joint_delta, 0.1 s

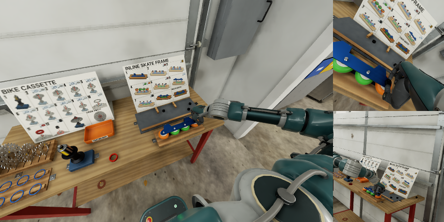R joints 69 93 -92 126 46 -45 54, 425 -343 51, 0 0 -100, 100 -4 0, 6, tips 17 32 106, 18 61 108, 7 45 63, -10 42 56, -22 42 51. Torso joints 706. Base. Head -23 48. Camera 124 -36 576, 62 -26 -74, -39 -92 0

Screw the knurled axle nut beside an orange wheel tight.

R495449505538395310786494t501511495i502488494m500500500r500500500l501499500 B500500500 E501500
